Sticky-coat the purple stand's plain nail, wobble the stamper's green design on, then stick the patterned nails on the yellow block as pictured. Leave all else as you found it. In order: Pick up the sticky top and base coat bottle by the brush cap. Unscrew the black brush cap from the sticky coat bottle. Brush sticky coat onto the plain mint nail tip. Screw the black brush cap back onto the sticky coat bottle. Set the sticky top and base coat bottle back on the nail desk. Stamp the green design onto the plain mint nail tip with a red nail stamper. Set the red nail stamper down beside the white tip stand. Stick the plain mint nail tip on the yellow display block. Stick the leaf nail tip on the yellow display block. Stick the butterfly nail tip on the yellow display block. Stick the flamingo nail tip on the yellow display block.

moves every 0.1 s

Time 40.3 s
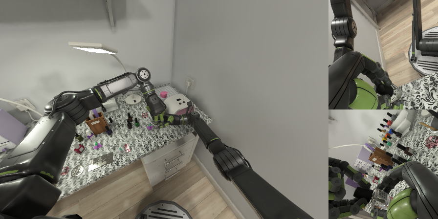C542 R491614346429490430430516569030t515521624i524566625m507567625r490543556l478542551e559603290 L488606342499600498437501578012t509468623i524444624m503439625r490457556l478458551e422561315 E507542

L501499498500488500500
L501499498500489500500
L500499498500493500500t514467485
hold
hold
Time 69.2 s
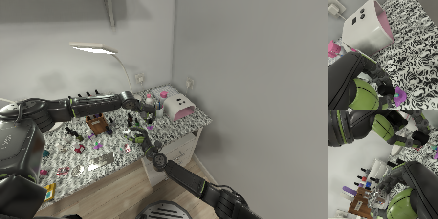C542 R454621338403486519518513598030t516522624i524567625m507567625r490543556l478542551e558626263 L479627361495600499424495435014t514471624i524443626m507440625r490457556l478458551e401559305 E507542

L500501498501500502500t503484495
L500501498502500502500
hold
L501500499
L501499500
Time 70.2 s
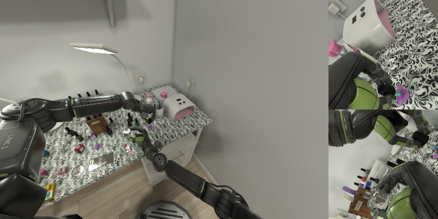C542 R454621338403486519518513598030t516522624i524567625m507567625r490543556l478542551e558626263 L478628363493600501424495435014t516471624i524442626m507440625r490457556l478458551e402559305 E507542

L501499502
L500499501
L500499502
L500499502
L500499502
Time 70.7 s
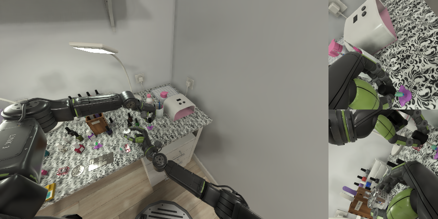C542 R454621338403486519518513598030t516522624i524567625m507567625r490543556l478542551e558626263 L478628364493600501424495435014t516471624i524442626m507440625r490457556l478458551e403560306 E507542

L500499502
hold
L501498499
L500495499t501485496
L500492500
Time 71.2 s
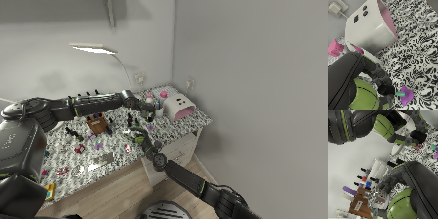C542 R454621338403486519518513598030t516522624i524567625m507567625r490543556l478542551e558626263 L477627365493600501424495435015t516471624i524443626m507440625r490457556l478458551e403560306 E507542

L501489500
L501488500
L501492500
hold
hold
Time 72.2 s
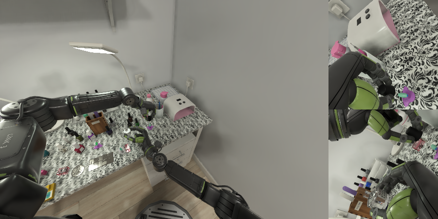C542 R454621338403486519518513598030t517522624i524567625m507566625r490543556l478542551e558626263 L478625365493600500424495435015t516471624i524443626m507440625r490457556l478458551e403558306 E507542

L503508491
L502507494
L501504496
L501502498
L501500497
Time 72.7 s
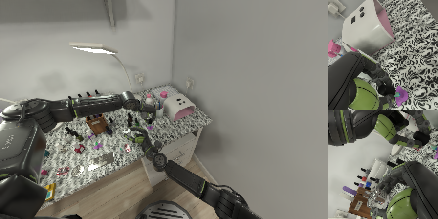C542 R454621338403486519518513598030t517522624i524567625m507566625r490543556l478542551e558626263 L478628362493600500424495435015t516471624i524443626m507440625r490457556l478458551e402560306 E507542

L501500496
L501500496
L501499496
L501499497
Rt502538486i498483495
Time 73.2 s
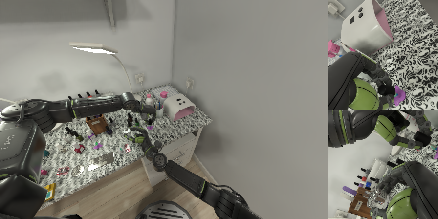C542 R454621338403486519518513598030t517522624i524567625m507566625r490543556l478542551e558626263 L479628361493600500424495435015t516471624i524443626m507440625r490457556l478458551e402560305 E507542

L500499499
L499498499
L499498498
L499499498
L498499499t500484495
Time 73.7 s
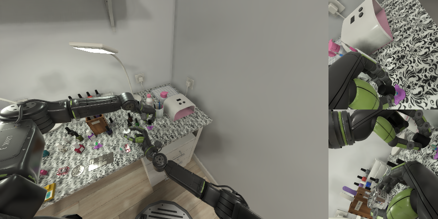C542 R454621338403486519518513598030t516522624i525567625m507567625r490543556l478542551e558626263 L478628361493600500424495435015t516471624i524443626m507440625r490457556l478458551e401560305 E507542

L498500499
hold
hold
L501498500
L501498501
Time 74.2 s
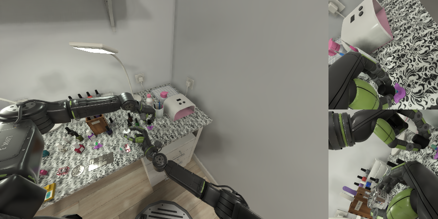C542 R454621338403486519518513598030t516522624i525567625m507567625r490543556l478542551e558626263 L477628361493600500424495435015t515471624i524443626m507440625r490457556l478458551e401560305 E507542

L500498501
L500498501
L500495503
L501492504e501494501
L501489505e502492502
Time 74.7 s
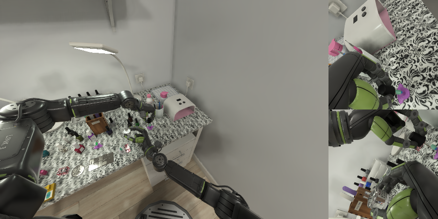C542 R454621338403486520518513598030t516522624i525567625m507567625r490543556l478542551e558626263 L477626363493600500424495435015t515471624i524443626m507440625r490457556l478458551e401559305 E507542

L501487507
hold
L501496501
hold
hold
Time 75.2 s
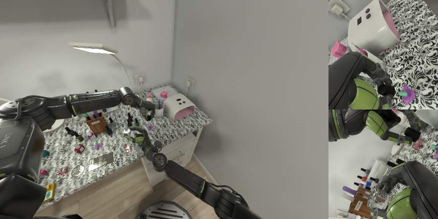C542 R454621338403486519518513598030t516522624i525567625m507567625r490543556l478542551e558626263 L477624365493600500424495435015t515471624i524443626m507440625r490457556l478458551e402557306 E507542

hold
R526495502500509500500 L508480489500491500500
R551492505500518500500 L514462479500481500500
R560491505500521500500 L519455473500476501500t502483495m499513493
R559490506500521500500 L520458470500474501500t502481494i498507497m499514492
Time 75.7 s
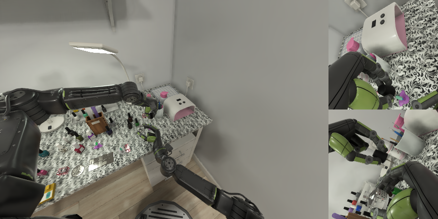C542 R474618341411486543542513590030t516522624i525567625m507567625r490543556l478542551e567627257 L483608356493600499445495417014t515471624i524443626m507440625r490457556l478458551e402551306 E507542

R559491507500521500500 L520459470500473501500t502479493i498508497m498515492
R554492507500520500500 L519462472500474500500t502477492m498516491
R534494504500513500500 L516475476499478500500e524480510
L512489482499483501500t502478493m501515492
R501499500 L506497490499491501500
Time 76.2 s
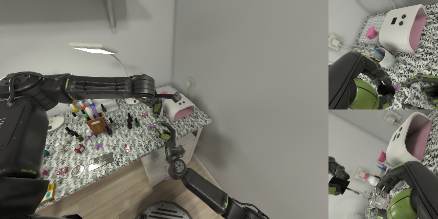C542 R493616344423487562561512578030t516522624i525567625m507567625r490543556l478542551e573629250 L490595345493600497481496402014t516470624i524443625m505441625r490457556l478458551e412541311 E507542

L502499496t501482494i499507497m501514492
Lt500484495i499506498m499513493
L500499499500500500500t500485495i499504498
Rt504538485m498480490 L501499499
Lt501485496
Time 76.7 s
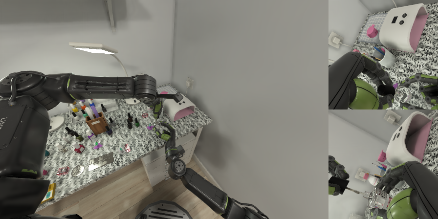C542 R493616344423487562561512578030t516522624i525567625m507567625r490543556l478542551e573629250 L491595344493600496483495402014t515471624i524443625m505441625r490457556l478458551e413541311 E507542

hold
hold
L500501499501500498500
L501504499501500497500
L500508499501500498500
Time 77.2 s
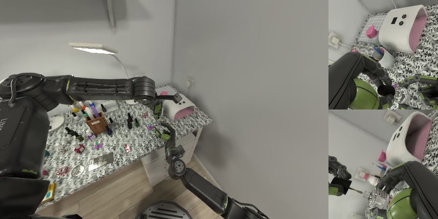C542 R493616344423487562561512578030t517522624i525567625m507566625r490543556l478542551e573629250 L491597344496600497483497402014t515471624i524443625m505441625r490457556l478458551e413542311 E507542

L500512499
L501514499
L501513499
L501508498
hold
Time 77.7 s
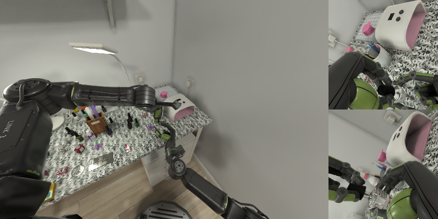C542 R493616344423487562561512578030t517522624i525567625m507566625r490543556l478542551e573629250 L491603344496600497483497402014t515471624i524443625m505441625r490457556l478458551e412546311 E507542

hold
Lt500484495m500512494
hold
hold
L500499500
hold
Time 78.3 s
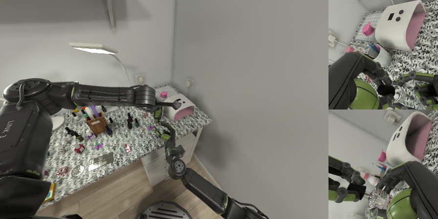C542 R493616344423487562561512578030t517522624i525567625m507566625r490543556l478542551e573629250 L491603344496600498483497402014t515471624i524443625m506441625r490457556l478458551e412546311 E507542

Rt503538486i496482494m499481491 L500500500499500500500
L500501500
L500501499
L499501498
L500500498
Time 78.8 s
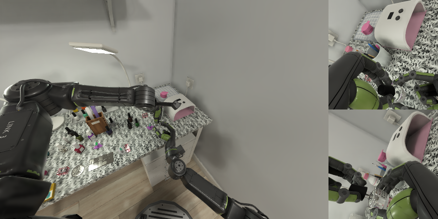C542 R493616344423487562561512578030t517522624i524567625m507566625r490543556l478542551e573629250 L491604344496600497483496402014t515471624i524443625m506441625r490457556l478458551e412546311 E507542

L501499498
L502499499
L502500500
L501502499
L500503499
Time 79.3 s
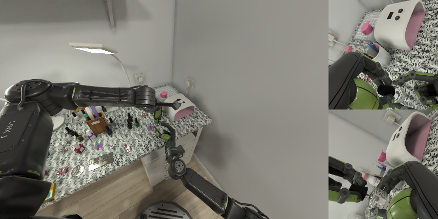C542 R493616344423487563561513578030t516522624i523567625m507566625r490543556l478542551e573629250 L491604344496600497483496402014t515471624i524443625m506441625r490457556l478458551e412546311 E507542

L500504499t499483495i498505499m500513493
L500505499t500481494i498506499m500514493
Lt500478493i498507498m499515492
L500503498t501477492i499507497
L500503498
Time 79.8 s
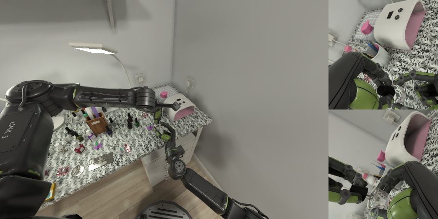C542 R493617344423487563561513578030t515522624i523567625m507567625r490543556l478542551e573629250 L491605344496600497483496402014t514472624i524444625m506441625r490457556l478458551e412547312 E507542

Li499506498
hold
hold
L500500498
L500497498
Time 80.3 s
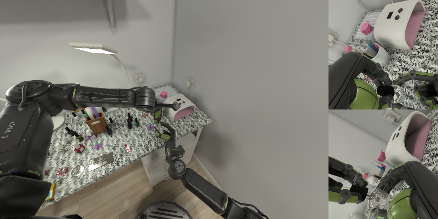C542 R493616344423487562561513578030t515522624i523567625m507567625r490543556l478542551e573629250 L491605344496600497483496402014t514471624i524444625m505441624r490457556l478458551e412547311 E507542

L500495499
L500494499
L500495499e502495500
Lt501484496i499504499m500513494
hold
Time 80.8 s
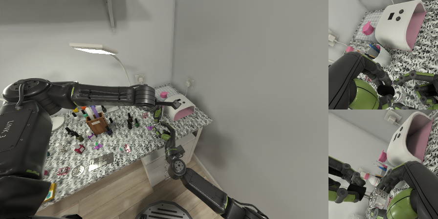C542 R493616344423487562561512578030t516522624i523567625m507567625r490543556l478542551e573629250 L491603344496600497483496402014t514471624i524443625m505441625r490457556l478458551e412545311 E507542

hold
hold
hold
L501499499501500499500
L501499498502500498500
L500501499
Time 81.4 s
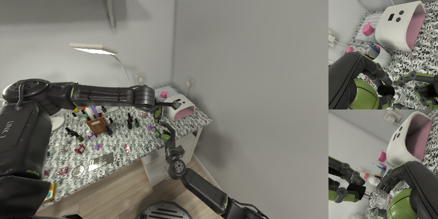C542 R493616344423487562561512578030t516522624i523567625m507567625r490543556l478542551e573629250 L491603344497600498483497402014t514471624i524443626m505441625r490457556l478458551e412546311 E507542

L500502500501500499500
L500501499
L500500498
L500499497
L501499498
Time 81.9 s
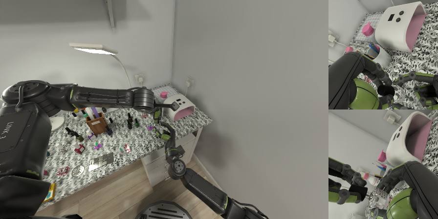C542 R493616344423487562561512578030t516522624i523567625m507567625r490543556l478542551e573629250 L491604344498600498483498402014t514471624i524443626m505441625r490457556l478458551e411547311 E507542

L502499499
L502499500
L501499501
L500500500
L500501499
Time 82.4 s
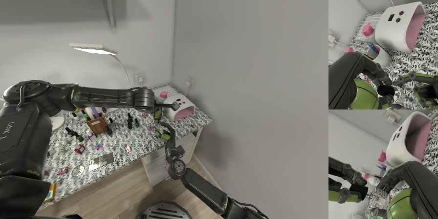C542 R493616344423487562561513578030t516522624i523567625m507567625r490543556l478542551e573629250 L491604344498600499483498401014t514471624i524443626m505441625r490457556l478458551e411547311 E507542

L500503498
L500504498
L500505498t501481494i498506497m501513493
Lt502479493i498507497m500514492
Lt502476492i498508497m500515492
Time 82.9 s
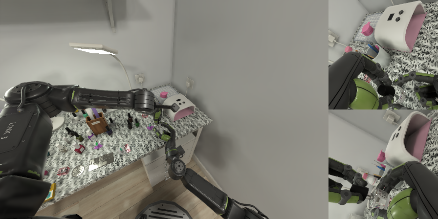C542 R493617344423487563561513578030t515522624i523567625m507567625r490543556l478542551e573629250 L491606344498600499483499401014t514472624i524444625m506441625r490457556l478458551e411548311 E507542

hold
hold
Lm499514492
hold
hold
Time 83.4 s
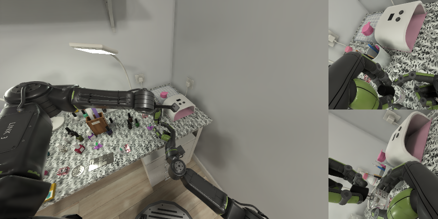C542 R493617344423487563561513578030t514522624i523567625m507567625r490543556l478542551e573629250 L491605344498600499483499401014t514472624i524444625m506441624r490457556l478458551e411548311 E507542

L501500498
L501496498
L501494498
L500494499
L500495499t503480493i499506497m500514493
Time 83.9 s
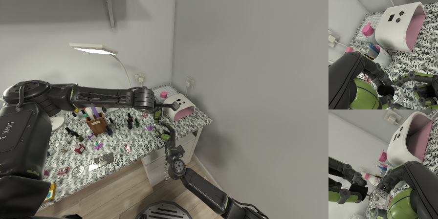C542 R493616344423487562561512578030t516522624i523567625m507567625r490543556l478542551e573629250 L491604344498600499483498402014t514471624i523444625m505440624r490457556l478458551e411547311 E507542

Lt502483495i499504498m500512494
hold
Lm500512494
Li499506498
hold
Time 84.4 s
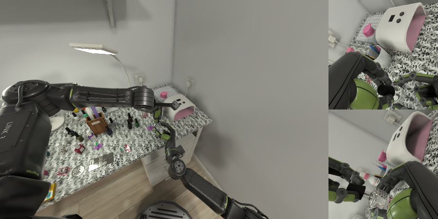C542 R493616344423487562561512578030t516522624i523567625m507567625r490543556l478542551e573629250 L491603344498600499483498401015t514471624i524443625m506440625r490457556l478458551e411547311 E507542

hold
L501500499499500501500
L501501500498500501500
L500501500
L500502500
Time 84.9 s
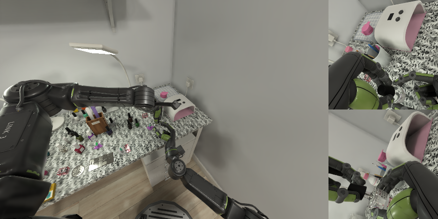C542 R493616344423487562561512578030t516522624i523567625m507567625r490543556l478542551e573629250 L491604344498600497483496402014t514471624i524443625m506440625r490457556l478458551e412547311 E507542

L500501499
L500500498
L500499497
L501499498
L502499499
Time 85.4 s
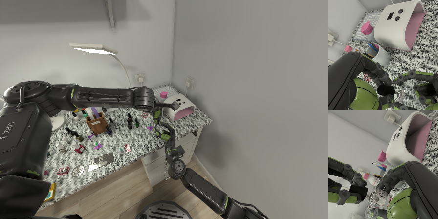C542 R493616344423487562561512578030t516522624i523567625m507567625r490543556l478542551e573629250 L491604344498600497483496402014t514471624i524443625m506440625r490457556l478458551e411547311 E507542

L502500500
L501500501
L500500501
L500501499t503483495
L500503499t503480494i498506498m499513494
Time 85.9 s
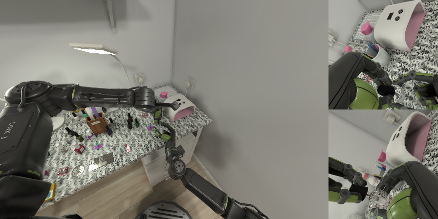C542 R493617345423487563561513578030t516522624i523567625m507567625r490543556l478542551e573629250 L491605344498600497483496402014t514471624i524443625m506440625r490457556l478458551e412547311 E507542

L500505498t503478492i498507497m499514493
L500505498t503476491i498508497m499515492
L500504498
L500504498m499515493
hold
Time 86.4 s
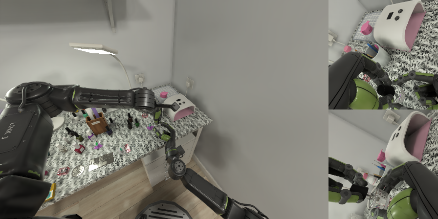C542 R493617344423487563561513578030t515522624i523567625m507567625r490543556l478542551e573629250 L491606344498600497483497402014t515471624i524444625m506441624r490457556l478458551e412548311 E507542

hold
hold
L500500498
L500497498e502496500
L500495498e500494499
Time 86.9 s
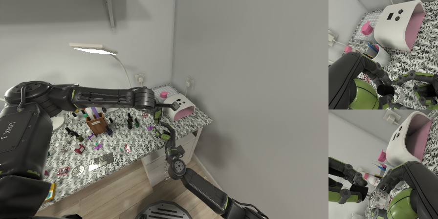C542 R493616344423487562561513578030t515522624i523567625m507567625r490543556l478542551e573629250 L491605344498600497483497402014t515471624i524443625m506441625r490457556l478458551e412547311 E507542

Re503500503 L500494499
hold
L501497499t501484495i499506498m500512493
hold
Lm500512494
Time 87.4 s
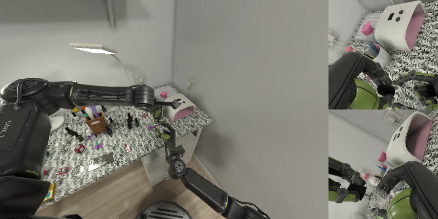C542 R493616344423487562561512578030t516522624i523567625m507567625r490543556l478542551e574628251 L491603344498600497483496402014t515471624i524443625m506440625r490457556l478458551e412545311 E507542

Li498506498
hold
hold
L500499499501500501500
L500500499502500501500
